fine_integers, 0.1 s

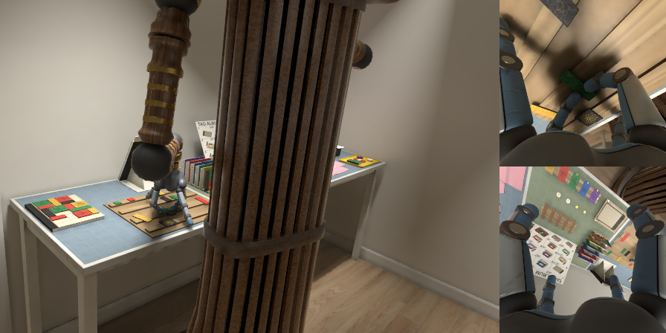R 534 -402 1246, 0 0 -100, 0 100 0, 195, tips 0 -110 179, 109 0 179, 0 109 179, -109 0 179. L 360 110 817, 0 0 -100, 23 -97 0, 18, tips 0 17 163, 143 0 161, 0 -20 163, -137 0 165. Base. Camera -936 681 1470, 77 -56 -29, -56 -82 11
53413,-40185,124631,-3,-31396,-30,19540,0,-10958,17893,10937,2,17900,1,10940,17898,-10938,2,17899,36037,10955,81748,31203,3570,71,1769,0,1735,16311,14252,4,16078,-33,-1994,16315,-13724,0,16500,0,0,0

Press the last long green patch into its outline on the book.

53411,-40192,124628,-3,-31402,-11,19540,0,-10955,17894,10936,2,17900,1,10935,17900,-10935,2,17900,37084,12121,82811,31202,3569,69,235,0,1565,16175,14291,4,16053,-33,-1730,16130,-14294,0,15937,8,-12,-3
